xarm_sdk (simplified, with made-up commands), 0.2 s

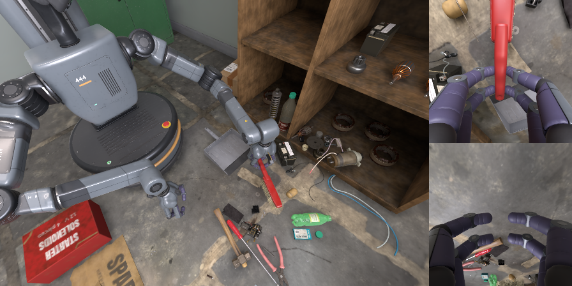R 525 -34 109, 11 13 -99, -75 67 0, 26, tips 22 -23 156, 22 23 156, -22 23 156, -22 -23 156. L 650 398 132, -2 1 -100, -49 -87 0, 15, tips 22 16 175, 22 -18 175, -22 -18 175, -22 16 175. Camera 932 -77 1019, -49 36 -80, 67 73 -9
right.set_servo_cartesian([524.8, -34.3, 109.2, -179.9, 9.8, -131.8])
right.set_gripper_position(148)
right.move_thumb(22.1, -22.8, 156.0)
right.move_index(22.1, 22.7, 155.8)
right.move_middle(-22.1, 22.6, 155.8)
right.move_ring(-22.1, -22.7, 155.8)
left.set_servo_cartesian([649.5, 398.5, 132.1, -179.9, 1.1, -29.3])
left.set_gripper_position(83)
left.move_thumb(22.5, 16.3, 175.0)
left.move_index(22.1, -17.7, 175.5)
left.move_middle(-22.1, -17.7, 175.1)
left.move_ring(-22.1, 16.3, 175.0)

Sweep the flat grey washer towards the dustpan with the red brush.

right.set_servo_cartesian([524.7, -34.3, 109.5, -179.9, 9.9, -131.8])
right.set_gripper_position(149)
right.move_thumb(22.1, -22.7, 155.9)
right.move_index(22.1, 22.2, 155.7)
right.move_middle(-22.1, 22.9, 155.9)
right.move_ring(-22.1, -22.2, 155.7)
left.set_servo_cartesian([693.6, 369.8, 124.9, -179.5, 0.8, -28.8])
left.set_gripper_position(1)
left.move_thumb(22.4, -14.7, 158.0)
left.move_index(22.1, 28.3, 146.5)
left.move_middle(-22.1, 27.0, 148.3)
left.move_ring(-22.1, -27.5, 148.3)
